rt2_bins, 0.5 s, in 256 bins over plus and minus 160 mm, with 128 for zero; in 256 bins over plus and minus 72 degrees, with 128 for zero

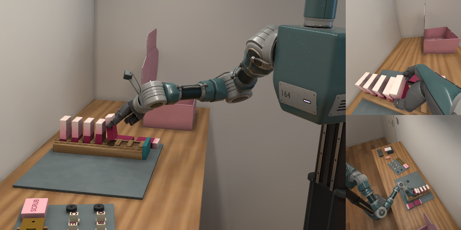R 360 -590 121, 63 -35 -69, -54 -84 -6, 52, tips 15 10 124, 24 77 125, 6 77 125, -10 43 56, -22 42 51. Base. Camera 877 854 592, -44 -85 -28, -89 45 5

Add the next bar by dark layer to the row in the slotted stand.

0 127 124 120 129 128 127 157 128 128 128 128 128 128 128 128 128 128 128 128 128 128 128 128 128 128
